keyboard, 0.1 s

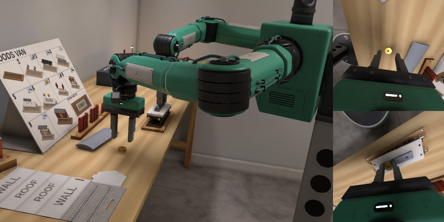R 14 388 1285, 0 100 0, -47 1 -88, 24. L -96 412 972, 0 100 1, -95 0 31, 41. Base. Camera 463, 3 32 95, 100 -8 0

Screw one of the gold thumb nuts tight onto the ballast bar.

R> s1 e11 x5
